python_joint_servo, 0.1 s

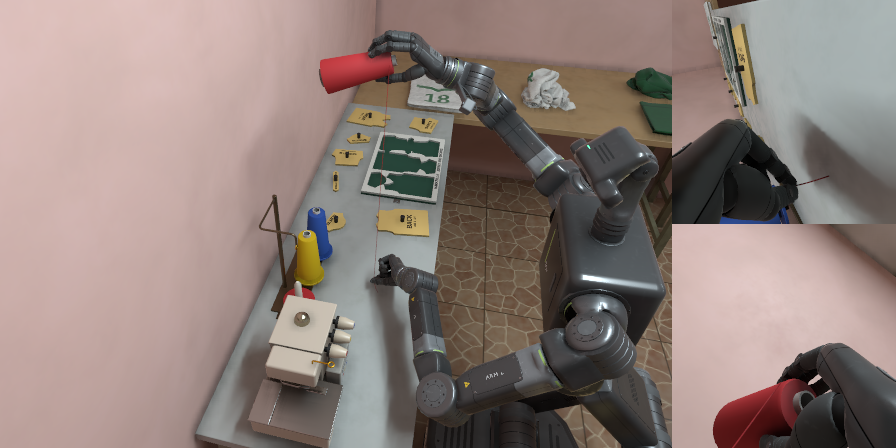R joints 116 43 -63 106 -150 55 -128, 529 -135 687, 95 15 -26, 23 21 95, 48, tips 15 15 124, 21 77 126, 4 79 126, -12 70 122, -27 73 109. L joints 53 14 -74 98 22 -48 -36, 498 -113 40, 80 -6 -59, 16 98 12, 0, tips 15 -42 124, 17 -51 125, 6 -43 71, -10 -40 63, -21 -39 56. Torso joints 278. Base. Camera 362 848 1127, 19 -72 -67, -97 -25 -1
right.servo_j([2.031, 0.757, -1.096, 1.849, -2.625, 0.967, -2.232])
right.gripper.move(0.048)
right.move_thumb(0.015, 0.015, 0.124)
right.move_index(0.021, 0.077, 0.126)
right.move_middle(0.004, 0.079, 0.126)
right.move_ring(-0.012, 0.070, 0.122)
right.move_little(-0.027, 0.073, 0.109)
left.servo_j([0.918, 0.251, -1.297, 1.708, 0.385, -0.833, -0.637])
left.gripper.move(0.000)
left.move_thumb(0.015, -0.042, 0.124)
left.move_index(0.017, -0.051, 0.125)
left.move_middle(0.006, -0.043, 0.071)
left.move_ring(-0.010, -0.040, 0.063)
left.move_little(-0.021, -0.039, 0.056)
torso.move(0.278)
base.move(0.000, 0.000, 0.000)

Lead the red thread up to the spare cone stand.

right.servo_j([2.030, 0.757, -1.095, 1.850, -2.630, 0.965, -2.230])
right.gripper.move(0.033)
right.move_thumb(0.017, 0.049, 0.115)
right.move_index(0.021, 0.058, 0.122)
right.move_middle(0.004, 0.066, 0.123)
left.servo_j([0.875, 0.256, -1.248, 1.735, 0.339, -0.828, -0.574])
left.move_thumb(0.016, -0.051, 0.121)
left.move_index(0.019, -0.041, 0.122)
left.move_middle(0.006, -0.043, 0.068)
left.move_ring(-0.010, -0.040, 0.060)
left.move_little(-0.020, -0.039, 0.054)
